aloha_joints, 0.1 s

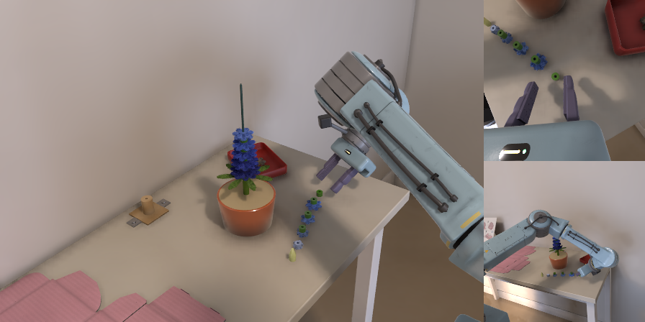R joints 19 69 -49 82 39 126 -19, 548 -295 34, 33 70 -64, 91 -41 2, 43. Torso joints 429. Camera 64 521 665, 56 -64 -53, -77 -64 -4
[0.333, 1.212, -0.856, 1.423, 0.675, 2.191, -0.326, 0.60, 0.429]

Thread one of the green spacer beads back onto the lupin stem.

[0.312, 1.211, -0.859, 1.453, 0.692, 2.176, -0.329, 0.60, 0.429]
